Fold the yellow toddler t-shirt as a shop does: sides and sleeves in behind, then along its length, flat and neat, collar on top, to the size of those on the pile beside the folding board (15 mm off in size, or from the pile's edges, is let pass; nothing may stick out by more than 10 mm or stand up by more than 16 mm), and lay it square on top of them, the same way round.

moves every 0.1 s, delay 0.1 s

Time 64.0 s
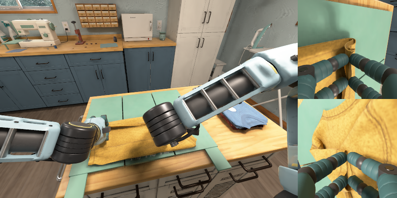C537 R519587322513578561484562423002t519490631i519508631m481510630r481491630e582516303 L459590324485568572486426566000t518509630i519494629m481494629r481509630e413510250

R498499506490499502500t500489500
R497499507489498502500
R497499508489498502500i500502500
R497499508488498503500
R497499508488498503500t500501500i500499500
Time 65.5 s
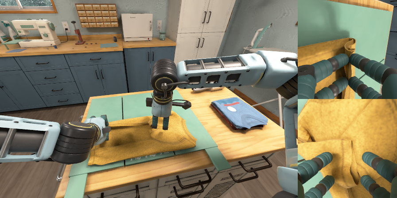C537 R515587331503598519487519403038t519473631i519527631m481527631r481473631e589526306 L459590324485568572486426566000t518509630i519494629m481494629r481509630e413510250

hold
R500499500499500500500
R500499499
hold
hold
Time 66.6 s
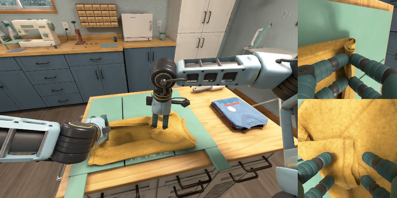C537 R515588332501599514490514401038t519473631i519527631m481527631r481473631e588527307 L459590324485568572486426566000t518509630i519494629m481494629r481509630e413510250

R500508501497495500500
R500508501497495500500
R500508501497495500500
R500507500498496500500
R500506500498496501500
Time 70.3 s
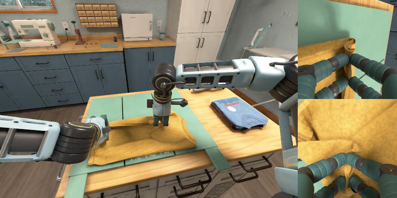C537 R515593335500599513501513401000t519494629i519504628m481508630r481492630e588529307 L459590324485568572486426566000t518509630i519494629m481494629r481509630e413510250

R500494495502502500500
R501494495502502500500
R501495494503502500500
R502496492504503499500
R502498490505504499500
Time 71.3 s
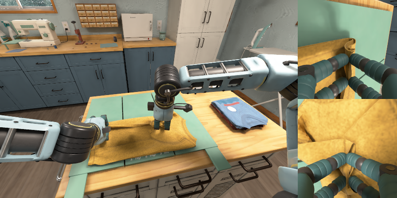C537 R517590330502597523491523403000t519493630i519506630m481509630r481492630e590527305 L459590324485568572486426566000t518509630i519494629m481494629r481509630e413510250

R502500488504504499500t500504501i500497501m500502501 L500500497501500500500
R502499489504504499500t500505500i500495500 L501500497
R502500490504503499500t500506500i500494500 L501501497
Rt500505498i500493497m500496499r500505499 L501501497501500500500
Rt500512494i500483491m500486494r500514494
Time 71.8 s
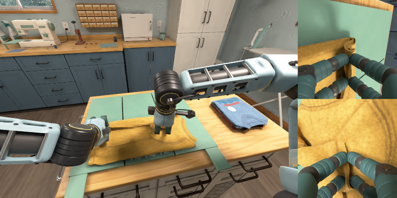C537 R518590326504596528486528405000t519494633i519507633m481511631r481490631e591525304 L459590323485567572486426566000t518509630i519494629m481494629r481509630e413510250

R500499498500501500500t500518490i500474485m500477489r500523489
Rt500519490i500473484m500477488r500522488
Rt500518490i500473484
Ri500473483
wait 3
R500499497501500500500
R501499494502501500500
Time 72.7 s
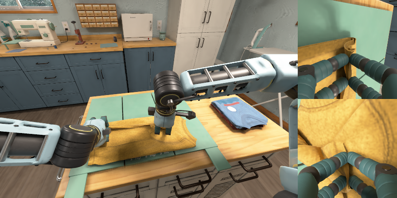C537 R518590325504596528485529405000t519496632i519506632m481508630r481493630e591525304 L459591323485567573486426565000t518509630i519494629m481494629r481509630e413510251

R501499492 L500500498
R501499492502502499500
R501499492503502499500 L500500497
R501499492503502499500
R501499492 L500500497501500500500
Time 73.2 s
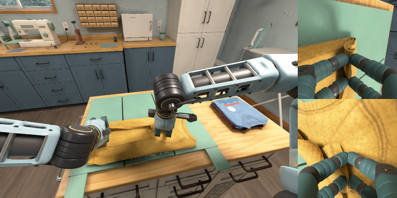C537 R518590323505595531484531406000t519496632i519506632m481508630r481493630e591524304 L459591323485567573486426565000t518509630i519494629m481494629r481509630e413510251

R501499492502502500500
R501500492502502500500 L501500498
R501500493503502499500 L501500498
R500500493 L501500497
R500500493502501499500
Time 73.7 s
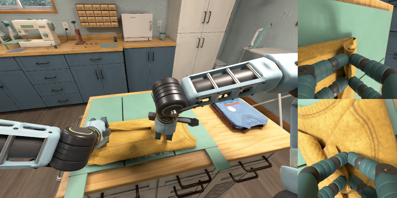C537 R519589321507594534482535408000t519496632i519506632m481508630r481493630e590523303 L459591322485566573486425565000t518509630i519494629m481494629r481509630e413510251

R500500493502502500500 L500500497501500500500
R501501493502502500500
R501501493503502499500 L500501498
R501501493
L500500498
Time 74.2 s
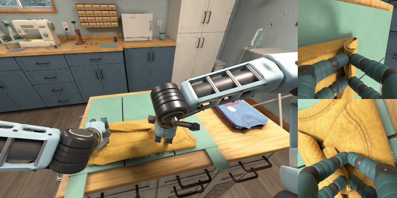C537 R519590318508593537480538410000t519496632i519506632m481508630r481493630e589522303 L459591321485566574486425564000t518509630i519494629m481494629r481509630e413511251

hold
R500500498
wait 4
L500499500
hold
hold
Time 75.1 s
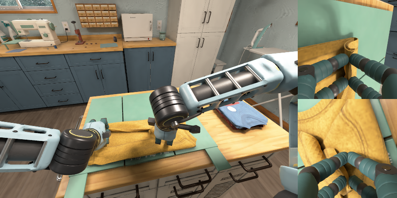C537 R519590317509592538480539410000t519496632i519506632m481508630r481493630e588522303 L459591321485566574486425564000t518509630i519494629m481494629r481509630e413511251

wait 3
R500501500 L500500498m500518490
R500502501i500474484 Lt500491496i500512494m500512494r500485492
R500503501t500511493i500481488m500483491r500516491 L500500497t500500499i500500499m500500499r500498498
R499503501t500501497i500494495m500494497r500505497 L501499497t500507501i500490502m500490502r500507501
Rt500491499i500508498m500505500r500494500 L501498497498500500500t500510501i500486502m500487502r500511501
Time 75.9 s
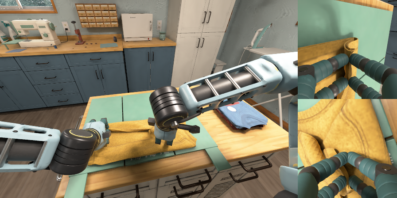C537 R519591318509592538480539410000t519496631i519506632m481508630r481493630e588522304 L459591321485566574486425564000t518510630i519494629m481493629r481509630e413511251

Rt500493500i500507500m500504501r500495501 L501497497496500500500m500488502
Rt500490501i500511500m500510501r500489501 L500496496494500499500t500507501i500490501m500490501r500509501
Rr500492501 L500495495492500498500t500505500i500494500r500506500
R500499499500499501500t500493500i500508500m500507500r500493500 L501494495491500498500m500496500
R500499499499498501500t500495500i500506500m500505500r500495500 L501493495489500498500t500505500i500495500m500495500r500505500e499495492
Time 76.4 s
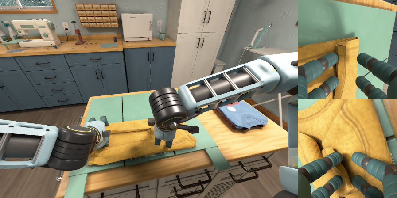C537 R519591318509592538480539410014t519485631i519515631m481516631r481484631e588522304 L460590320485570570485428568026t518521631i519479631m481479631r481521631e413510249

R501498499498497501500t500495500i500505500m500505500r500496500 L501493495490501498500r500504500
R501497499497497501500t500495500i500506500m500506500r500495500 L501492496491502498500
R501496500497497500500t500495500i500505500m500505500r500495500 L499492496491502499500
R501495501498496500500 L499492496490503499500
R501495501498494500500 L498491496488504499500
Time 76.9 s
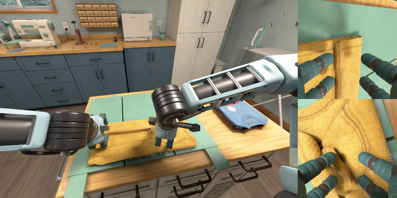C537 R519591318507593535482536408030t519477631i519523631m481523631r481477631e590523303 L460588318488579560485439577035t518526631i519474631m481474631r481526631e411508246

R502494501498493500500 L499489495487505498500
R502493502497492500500 L499489495487505498500
R503493502497492501500 L498489495486505498500
R503492503497491501500 L498489495486505498500
R503493502497491500500 L498489495486505498500
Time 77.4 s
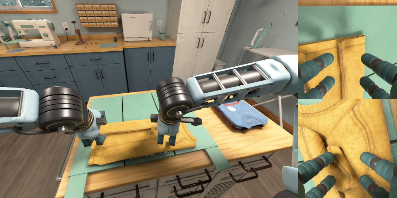C537 R520588319503594533491533406034t519475631i519525631m481525631r481475631e593525302 L459584316493588546488453588035t518526631i519474631m481474631r481526631e408510245

R503493502497491500500 L498489496487505498500
R502493502497492500500 L498490496488504499500
R502494502498493500500 L499491496490504499500
R502495502498494500500 L499493496492503499500
L500495497495502499500
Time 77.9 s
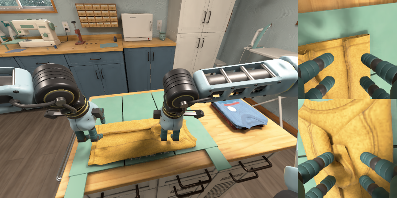C537 R521586320500596529502529404034t519475631i519525631m481525631r481475631e597527301 L459580315497595530493469595035t518526631i519474631m481474631r481526631e406512246

L500497498497501499500
R500498499
hold
hold
hold
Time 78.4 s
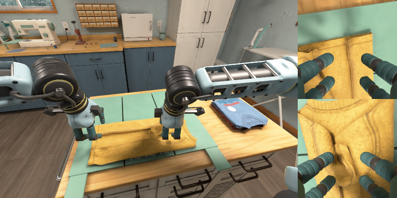C537 R521585321499596528505528404034t519475631i519525631m481525631r481475631e598527301 L459579314499597526495474596035t518526631i519474631m481474631r481526631e406513246

R504500503502498500500t500494500i500506500m500506500r500494500
R508499508505496501500t500492500i500508500m500508500r500492500e510504494
R511499511507495501500e514506492
R512498512507494501500
R511499512507494501500
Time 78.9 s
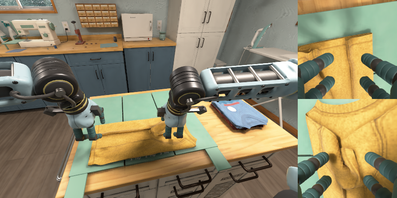C537 R523585323497595532509532406047t519468631i519531631m481531631r481468631e601528299 L459579314499597526495474596035t518526631i519474631m481474631r481526631e406513246

R510499511508494501500
R508499511508494501500
R507499510508494501500
R505500508508494501500
R503500507507494500500
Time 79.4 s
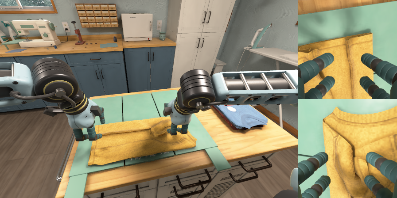C537 R527585328492591541516542411049t519467631i519532631m481532631r481467631e606533296 L459580314499597526495474596035t518526631i519474631m481474631r481526631e406513246

R501501506505496500500
R500502506
R499505506502499500500
R499506506
R499507505
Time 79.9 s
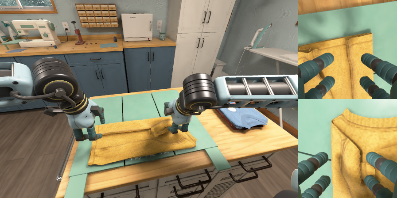C537 R527586332490588545520547414049t519467631i519532631m481532631r481467631e608535295 L459580314499597526495474596035t518526631i519474631m481474631r481526631e406513246

R499507503
R499506502
R499505501
R499504500
R500504499
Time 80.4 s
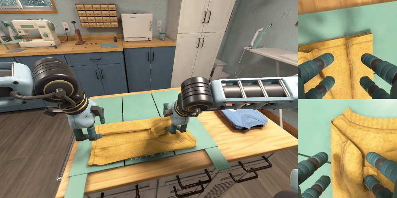C537 R527589333490588546520547414049t519467631i519532631m481532631r481467631e608536296 L459580314499597526495474596035t518526631i519474631m481474631r481526631e406513246

R500503499
R500503499
R500501497
R500501495
R500500493
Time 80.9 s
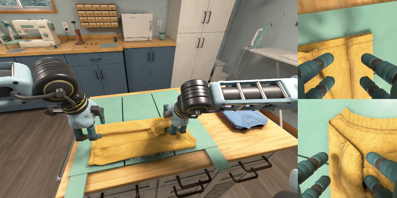C537 R527590333490588546520547414049t519467631i519532631m481532631r481467631e608536296 L459580314499597526495474596035t518526631i519474631m481474631r481526631e406513246

R501499492
R501499491
R501499490
R501500489
R501500490
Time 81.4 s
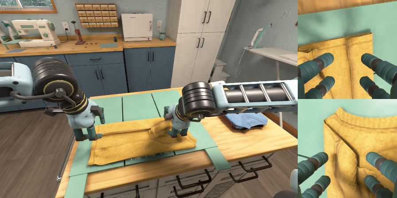C537 R527590330489588546520547414049t519467631i519532631m481532631r481467631e609536296 L459580314499597526495474596035t518526631i519474631m481474631r481526631e406513246

R501499491
R501499492
hold
hold
hold
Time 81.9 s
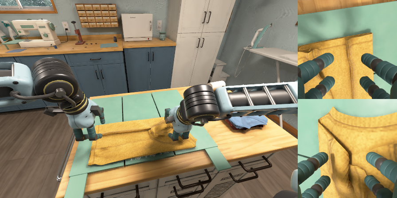C537 R528590327490588546520547414049t519467631i519532631m481532631r481467631e609537295 L459580314499597526495474596035t518526631i519474631m481474631r481526631e406513246

hold
R499498502496500499500t500497500i500504500m500504500r500496500
R499497505493500499500e494492502
R498496507490500498500i500503500m500503500r500497500e493490504
R498495507490500498500
R498495507489500498500
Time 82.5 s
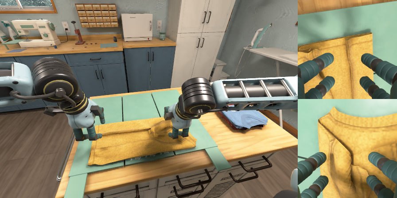C537 R527589329491592539521540411055t519465631i519536631m481536631r481464631e608535296 L459579314499597526495474596035t518526631i519474631m481474631r481526631e406513246

R498496507490500498500
R498498507492500499500
R498500507496500499500
R499501507
R499502507
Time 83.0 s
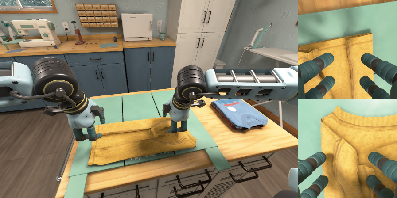C537 R527588331493596529521529407055t519464631i519536631m481536631r481464631e605533298 L459579314499597526495474596035t518526631i519474631m481474631r481526631e406513246

R499502506
R499503504
R499503502
R499503501
R499503500
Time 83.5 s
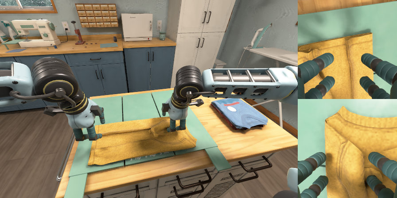C537 R526590334493596529521529407055t519464631i519536631m481536631r481464631e604533299 L459579314499597526495474596035t518526631i519474631m481474631r481526631e406513246

R500503500
R500504499
R500504499
R500503497
R500501496
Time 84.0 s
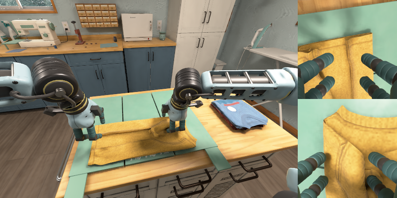C537 R526591334493596529521529407055t519464631i519536631m481536631r481464631e604534299 L459579314499597526495474596035t518526631i519474631m481474631r481526631e406513246

R500500494
R501499493
R501499491m500502500
R501500490
R501500490
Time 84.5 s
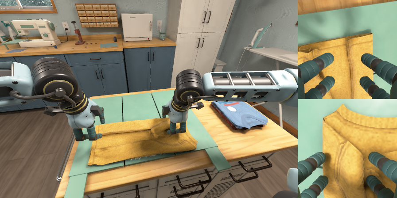C537 R526591332493596529521529407055t519464631i519536631m481535631r481464631e604534299 L459579314499597526495474596035t518526631i519474631m481474631r481526631e406513246

R501500490m500502500
R501500491
R501500491
R501500492m500503500
R501500493
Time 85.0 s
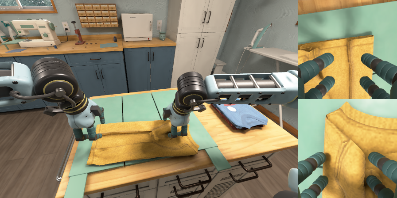C537 R527592328493596529521530407055t519464631i519536631m481535631r481464631e605534298 L459579314499597526495474596035t518526631i519474631m481474631r481526631e406513246

R500499495
hold
hold
hold
R500500499498500500500i500499500m500501500r500501500
R500501499496500499500t500505499i500493499m500493499r500507499
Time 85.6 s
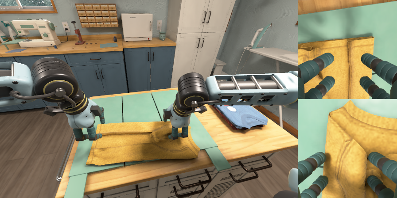C537 R527591327493596529521529407055t519464631i519536631m481536631r481464631e606534298 L459579314499597526495474596035t518526631i519474631m481474631r481526631e406513246

R500501499494500499500t500503500i500497500m500496500r500503500
R500502499493500498500t500507499i500490499m500490499r500510499
R500502500492500498500t500500501i500501501m500500501r500499501
R499502500491500498500
R499502500490500498500
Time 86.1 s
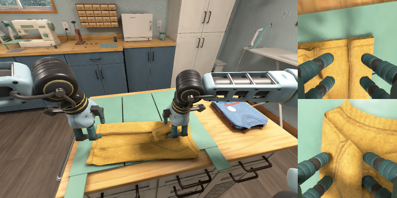C537 R527592327496598520522520405044t519469631i519530631m481530631r481470631e604534299 L459579314499597526495474596035t518526631i519474631m481474631r481526631e406513246

R499502500490500498500t500499500i500502500m500503501r500498500
R500502500491500498500
R500502499491500498500e492496505
R500502499492500498500m500502500
R500501499493500499500
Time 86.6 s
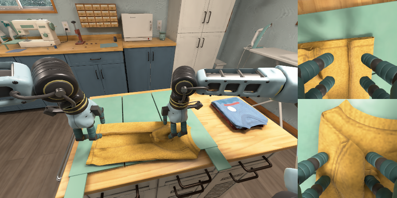C537 R527593327499600506522507403049t519467631i519533631m481533632r481467631e601534301 L459579314499597526495474596035t518526631i519474631m481474631r481526631e406513246

R500502500493500499500
R500502500493500499500
hold
Rt500498500i500502500m500503500r500498500
R500500498m500503499
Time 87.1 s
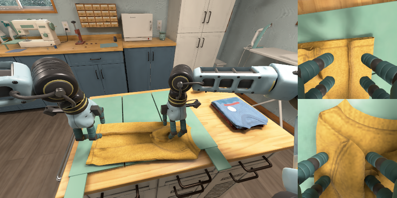C537 R527594327500600498522498403049t519467631i519533631m481533631r481467631e599533303 L459579314499597526495474596035t518526631i519474631m481474631r481526631e406513246

R500500497t500496500i500504500m500505499r500496500
R501500496t500496500
R501500496t500494500i500504500m500506500r500496500
R501500496i500503500m500503500r500496500
R500500496t500494499i500504500m500503500r500494500
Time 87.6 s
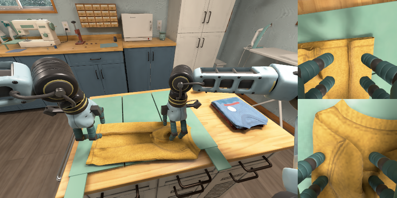C537 R528594326500600497522497403059t519462631i519537631m481539631r481463631e599533303 L459579314499597526495474596035t518526631i519474631m481474631r481526631e406513246

R500500496t500495499r500494500
R500500496t500494499i500505500m500503500r500493500
R501500496t500495500r500494500
R501499496t500495500i500505500m500504500r500493499
R501499496
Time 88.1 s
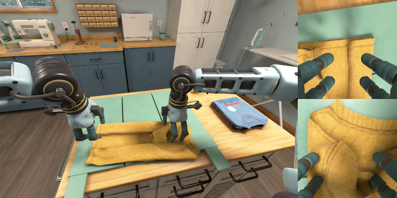C537 R528594325500600497522497403071t519454630i519542631m481542631r481456631e600533302 L459579314499597526495474596035t518526631i519474631m481474631r481526631e406513246

R500500496
R500500497r500501500
Rt499500501r500503501
Rt500503501
hold
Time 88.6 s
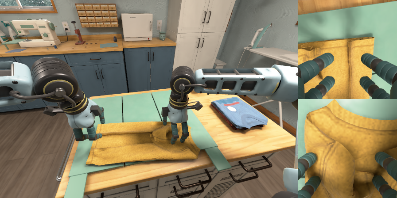C537 R528594324500600497522497403076t518452631i519544631m481544631r481454631e600533302 L459579314499597526495474596035t518526631i519474631m481474631r481526631e406513246

Rt500504500i500495500m500494500r500505500
Rt500507500i500488500m500487500r500512500
Rt500510500i500483499m500482499r500517499
R500498499i500488499m500488499r500512499
R500495499t500507499i500492499m500492499r500508499
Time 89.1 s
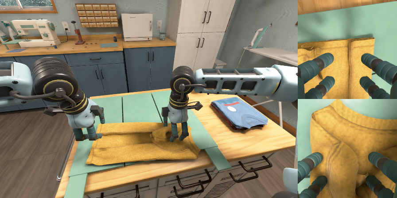C537 R528594324500600497522497403055t518461631i519533631m481532630r481465631e600533302 L459579314499597526495474596035t518526631i519474631m481474631r481526631e406513246

R500492499t500506500i500496500m500495500r500505500
R500489499m500497500r500503500
R499486499501500500500t500500501i500502500m500502501r500499500
R499484498t500505500i500498501m500500501r500503501
R499486497t500505500
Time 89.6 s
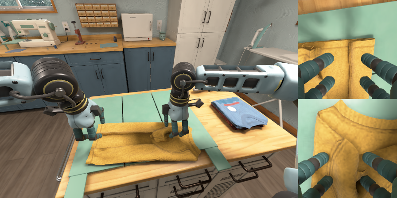C537 R528591324500600498522498403045t518467631i519528631m481527630r481471630e600533301 L459579314499597526495474596035t518526631i519474631m481474631r481526631e406513246

R499491495502501500500t500506500
R498494494503502500500t500504499i500494499m500494499r500505499
R497495492504502500500t500510497i500485496m500485496r500515496
R497495491504503501500t500501500i500501500m500501500r500500499
R497495490504503501500m500504501r500497501
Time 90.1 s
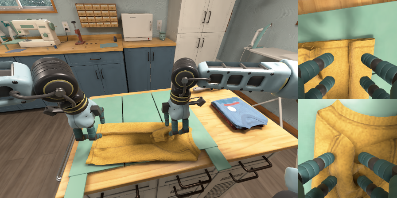C537 R527587323500600501520501402025t518478630i519519630m481519629r481480630e601531301 L459579314499597526495474596035t518526631i519474631m481474631r481526631e406513246

R496494490505503501500
R496494489505503501500r500496501
R496494489505503501500t500499500
R497494489505503501500
R497495490505503500500
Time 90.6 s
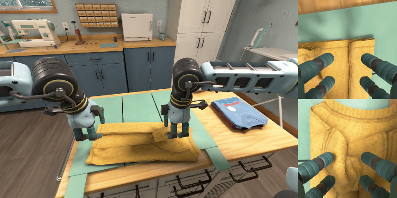C537 R526585319499600508516508402035t518474631i519526631m481525631r481474631e602530299 L459579314499597526495474596035t518526631i519474631m481474631r481526631e406513246

R497495491504503500500
R497495492503503500500
R497496493503502501500
hold
R499499496
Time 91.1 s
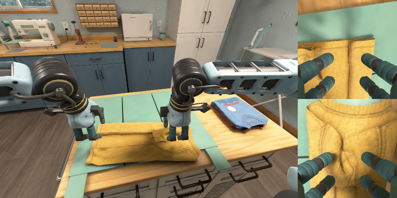C537 R525583316498599513512513402036t518474631i519526631m481525631r481474631e602529299 L459579314499597526495474596035t518526631i519474631m481474631r481526631e406513246

hold
hold
hold
R496501495499499499500t500501500i500499500m500499500r500501500e495494501
R492503492498498499500t500505499i500492498m500493498r500508498 Le502497500
R489505490497497499500t500501500i500499500m500499500r500501500
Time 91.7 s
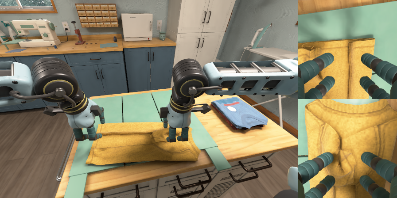C537 R525584315498599514512514402036t518474631i519526631m481525631r481474631e601528298 L459579314499597526495474596035t518526631i519474631m481474631r481526631e406513246

R488506490497497500500t500507499i500490498m500490498r500510498
R489506491497496500500t500499501i500501501m500502501r500498501
R490506492497496500500m500502501
R492507493496496500500i500504501
R493507494496496500500t500499500
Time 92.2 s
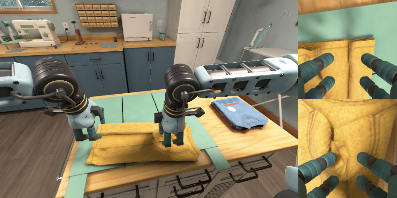C537 R520586312499600510517510402027t518477631i519521631m481521631r481479631e597526301 L459580314499597526495474596035t518526631i519474631m481474631r481526631e407513246

R495507495496496499500r500499500
R496507497497497499500
R498508498498498500500
R499508500
R499508501
